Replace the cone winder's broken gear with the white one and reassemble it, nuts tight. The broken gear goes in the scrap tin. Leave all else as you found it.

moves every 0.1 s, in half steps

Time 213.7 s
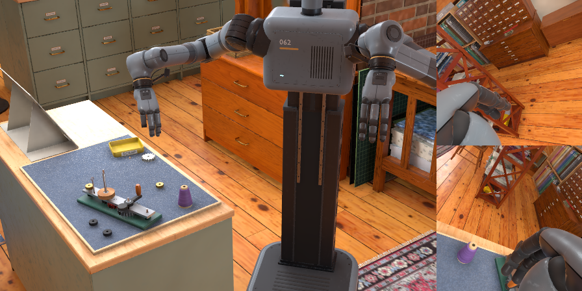C527 R440715704500600500522500402033t517522623i526572624m506572624r487540567e487682800 L587665591501600501529499596096t517513622i529394623m506393625r482393621e667663650

R444506502506530504500e469534458
R430508502506540504500e468538452
R420510502506548504500e467544444
R414510505506556504500e467550434
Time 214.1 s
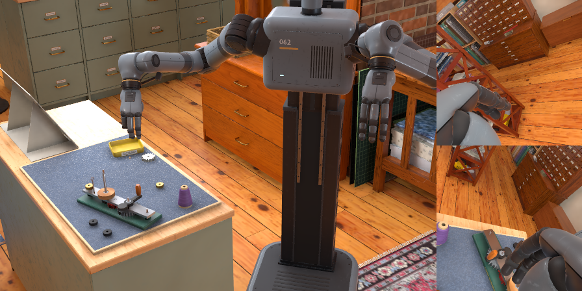C527 R426717704498600504496504400033t517522623i526572624m506572624r487540567e485690793 L587665591501600501529499596096t517513622i529394623m506393625r482393621e667663650

R412512503506562504500e468552424
R414514501506568502500e469552414
R418514499504572502500e468550406
R423514494504576500500e472546400
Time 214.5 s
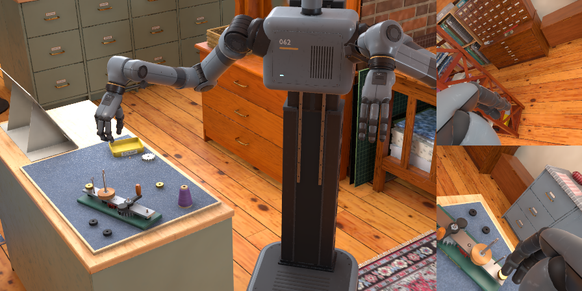C527 R404719705502600509444508418033t517522623i526572624m506572624r487540567e482702778 L587665591501600501529499596096t517513622i529394623m506393625r482393621e667663650

R433512489502578500500e473540394
R442510483500578502500e477532389
R454508478500574502500e479524389
R466502473500570504500e481516389
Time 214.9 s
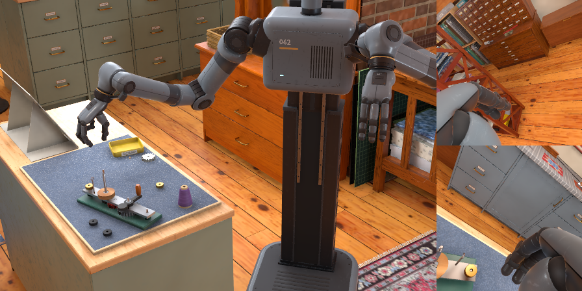C527 R391721702508600505408509462033t517522623i526572624m506572624r487540567e479709757 L587665591501600501529499596096t517513622i529394623m506393625r482393621e667663650

R475496468500566506500e485510393
R483490465501558508500e488502399
R489488467501552508500e491496406
R495484468501544510500e491492416
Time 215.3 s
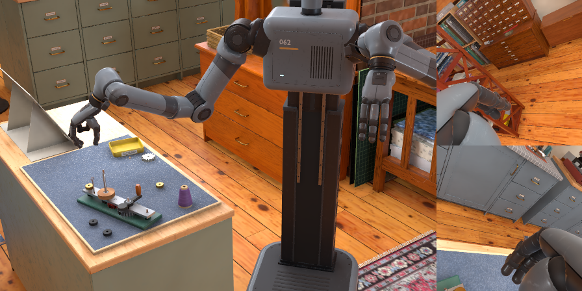C527 R386720695506600501400506507033t517522623i526572624m506572624r487540567e478711738 L587665591501600501529499596096t517513622i529394623m506393625r482393621e667663650

R500484472501536510500e494490428
R500486478501528508500e493488442
R501488486500518506500e492488454
R502494494500510502500
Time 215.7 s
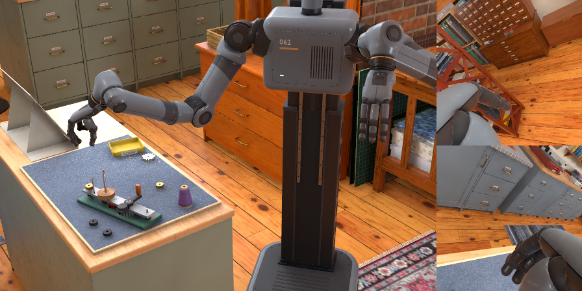C527 R385716689500600500404500528033t517522623i526572624m506572624r487540567e478710728 L587665591501600501529499596096t517513622i529394623m506393625r482393621e667663650

hold
R502502502
hold
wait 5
R504502502
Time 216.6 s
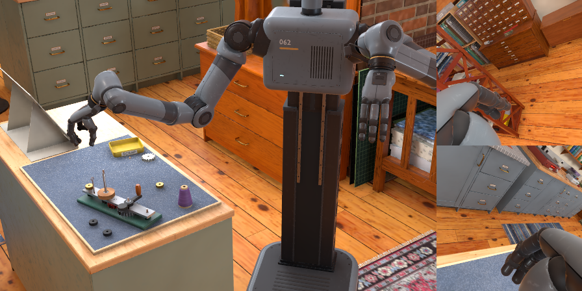C527 R385716689500600500405500530033t517522623i526572624m506572624r487540567e478710727 L587665591501600501529499596096t517513622i529394623m506393625r482393621e667663650

hold
hold
hold
R500518504498500502500t500497500i500502500m500502500
R498538504
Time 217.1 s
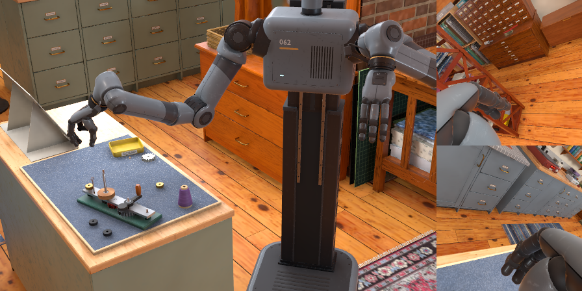C527 R385718689500600500405500530033t517522623i526572624m506572624r487540567e479711728 L587665591501600501529499596096t517513622i529394623m506393625r482393621e667663650

R496560504
R496574504498500502500
R498584504
R498584502498500502500
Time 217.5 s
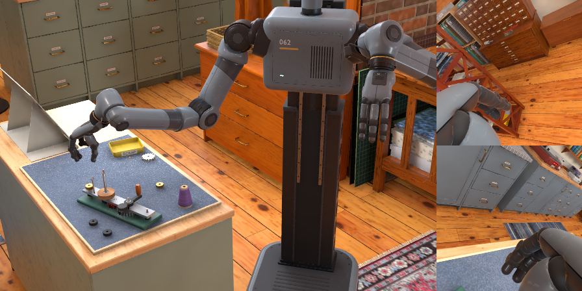C527 R384733689499600499405499530037t517520623i526573625m506574624r487540567e483714731 L587665591501600501529499596096t517513622i529394623m506393625r482393621e667663650

R500580502
R502572504
R502554502
R502536502
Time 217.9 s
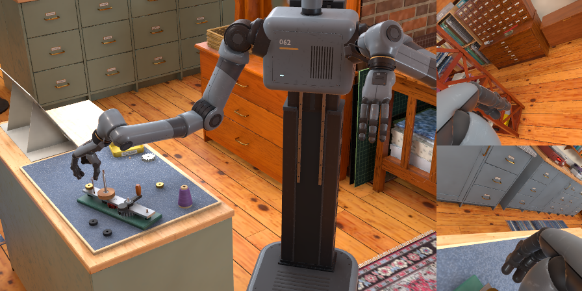C527 R383748689499600499405499530037t517520623i526573625m506574624r487540567e486715732 L587665591501600501529499596096t517513622i529394623m506393625r482393621e667663650

R502518502
hold
hold
hold
R502502502
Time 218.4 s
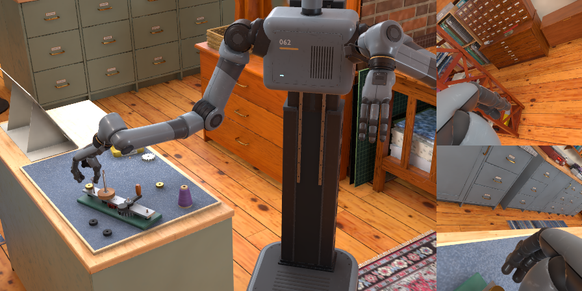C527 R383751689498600499405499530037t517520623i526573625m506574624r487540567e486716732 L587665591501600501529499596096t517513622i529394623m506393625r482393621e667663650

R502508504t500503500i500499500m500499500
R502520506t501515498i499493499m500494499r500500498
R504526506498500498500t500504500i500498500m500499500r500499500
R504526502t501516496i499492498m500492498r500500498
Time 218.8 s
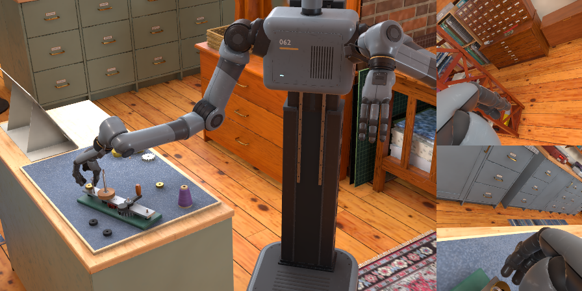C527 R384755690499600498405500530026t517528623i526569624m506571624r487540566e487716733 L587665591501600501529499596096t517513622i529394623m506393625r482393621e667663650

R502520502t500493501i500502501m500501501r500500501
R502510502
Rt500491502
Ri500502500
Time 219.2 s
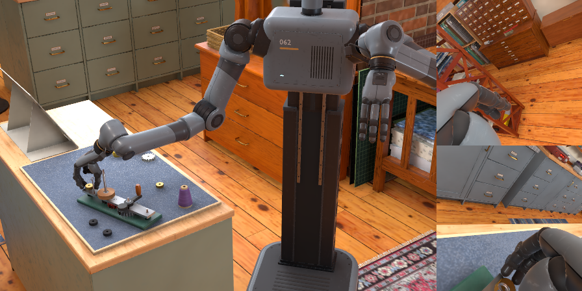C527 R384757690499600498405500530033t517522624i526571625m506571625r487540566e487716733 L587665591501600501529499596096t517513622i529394623m506393625r482393621e667663650

Rt500505500i499494500m500495500
hold
Rt500507500m500495500
Rt500505500i499494500m500495500
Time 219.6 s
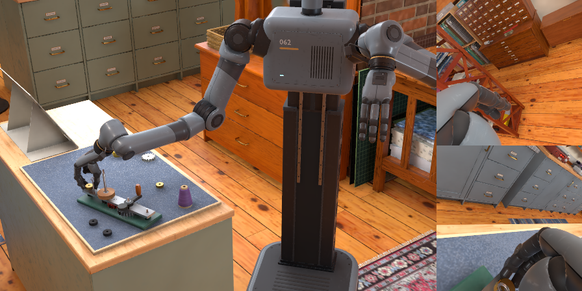C527 R384757690499600498405500530023t517527624i525566625m506566625r487540566e487716733 L587665591501600501529499596096t517513622i529394623m506393625r482393621e667663650

Rt500499500i500498500m500495500
Rm500495500
Rt500502500i500496499m500499500
Rt502520495i499488497m500493497r500500499
Rt503533488i498482494m500486493r500500497
Rt504534486i498481493m500484492
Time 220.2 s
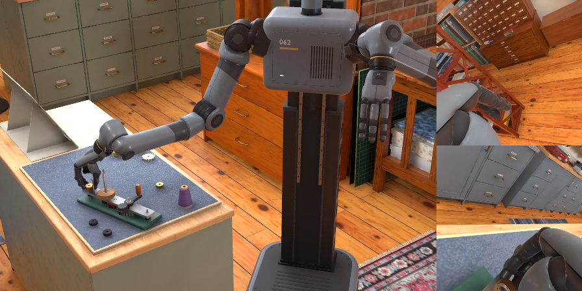C527 R383757690499600498405500530018t517528624i525563625m506562625r487540566e487716733 L587665591501600501529499596096t517513622i529394623m506393625r482393621e667663650

Rt504535485i498479492m500484492r500500497
Rr500500497
hold
Rr500500497
hold
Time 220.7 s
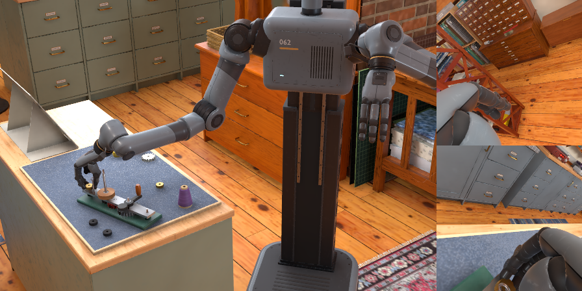C527 R384757690499600498405500530017t516529623i525563625m506562624r487540561e487716733 L587665591501600501529499596096t517513622i529394623m506393625r482393621e667663650

R502500502500496500500r500500497
R502500502500486500500
R502500502500476500500
R502500502500470500500t505534485r500501499
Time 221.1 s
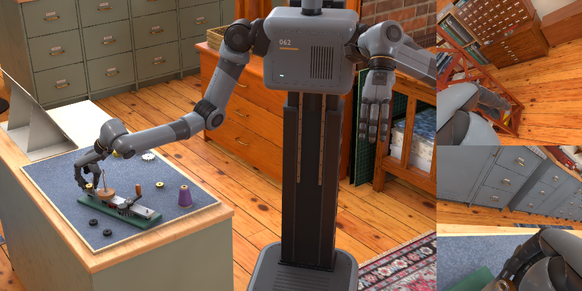C527 R384757690499600498402499521017t516529623i525563625m506562624r487540558e487716735 L587665591501600501529499596096t517513622i529394623m506393625r482393621e667663650

R502500504500466500500
R502500504500464500500
R502500504500458500500t506536484i498477491m500483492r500501499e482492526
R502500504500452500500t506540481i498475490m500481490
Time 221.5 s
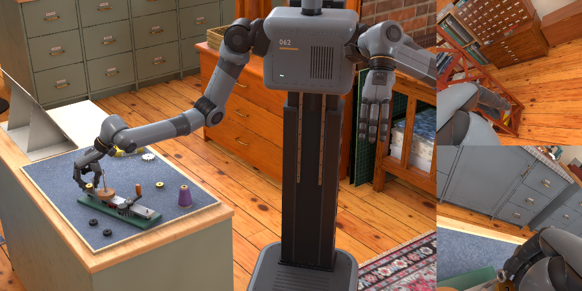C527 R384756690499600499400499492017t516529623i525563625m506562624r487541557e487716743 L587665591501600501529499596096t517513622i529394623m506393625r482393621e667663650

R502500504498446500500t507543477i498473488m500479489r500501499
R502500504498438500500t507544477r500501499
R500500504500432500500
R500500504500428500500
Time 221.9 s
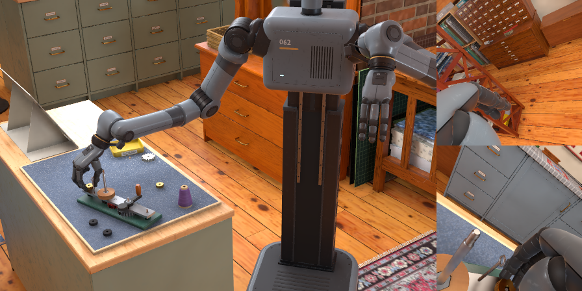C527 R384756689499600499414498449016t516529623i525563625m506562624r486543556e482712754 L587665591501600501529499596096t517513622i529394623m506393625r482393621e667663650

R500500504500428500500
R500500504498430500500
R500502504500430498500
R500502504500430498500
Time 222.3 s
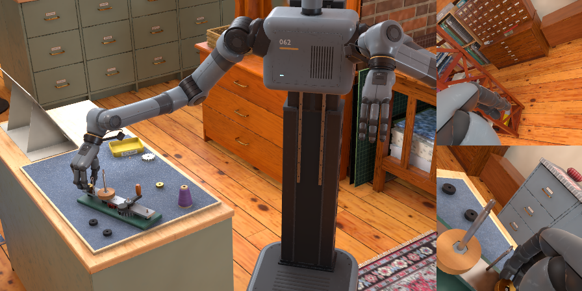C527 R384756689499600499453498412016t516529623i525563625m506562624r486543556e472704760 L587665591501600501529499596096t517513622i529394623m506393625r482393621e667663650

R500500504500444500500
R500500502498474500500
hold
R500500502500500500500
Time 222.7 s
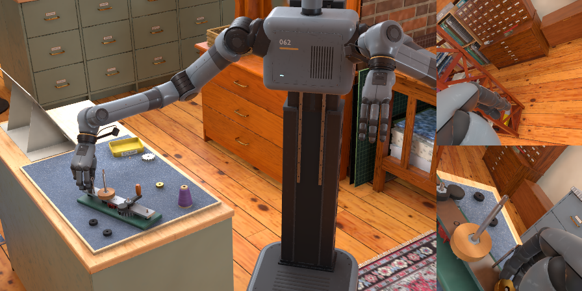C527 R384756689499600498476497403016t516529623i525563625m506561624r486543556e467700759 L587665591501600501529499596096t517513622i529394623m506393625r482393621e667663650

hold
Rt504524491i499486495m500489495
Rt500501500i500499500m500499500
Rt500499500i500501500m500501500
Rt500499500i500502500m500502500
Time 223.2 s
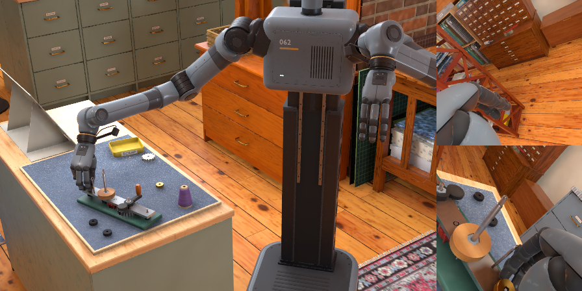C527 R383756689498600498476498403021t516527624i525565626m506563625r486543556e467699758 L587665591501600501529499596096t517513622i529394623m506393625r482393621e667663650

R502502504t500499500i500502500m500502500
Rt500498500i500502500m500502500
Rt500496499i501505499m500506499r500499504
Rt500497500m500505500r500499505
Rt500499500i500502499m500503500r500500506
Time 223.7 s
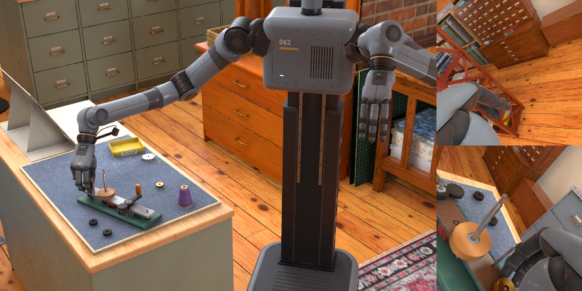C527 R383756689498600498476498403029t517524623i526569625m506568624r487542559e467699759 L587665591501600501529499596096t517513622i529394623m506393625r482393621e667663650

Rt500501500r500499506
R504502502500524500500i500499500r500499505
R504502502500568498500
R506500500500598498500r500499502e557552481
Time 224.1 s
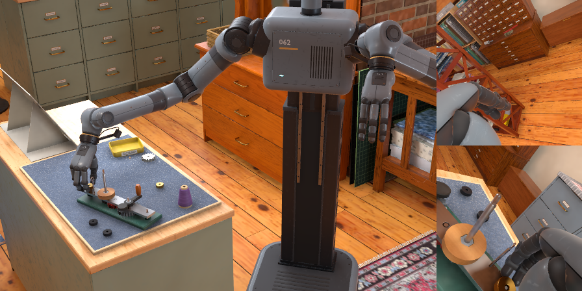C527 R383756689500600499454499411028t517524623i526569624m506569624r487541565e471703761 L587665591501600501529499596096t517513622i529394623m506393625r482393621e667663650

R504498498500606502500
R504498496500608502500
R502500498500608502500
R500502498500608502500
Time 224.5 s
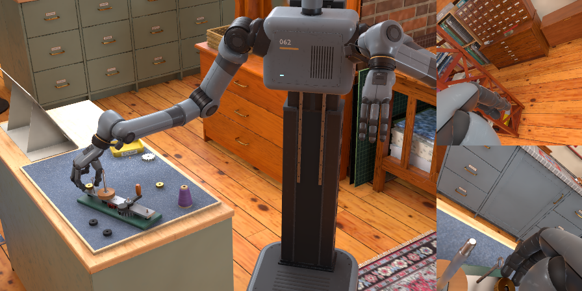C527 R384756690500600498404499472028t517524623i526569625m506569624r487540566e484714750 L587665591501600501529499596096t517513622i529394623m506393625r482393621e667663650

R502502498500608500500
R504500500502584500500
R504498500502542502500
hold
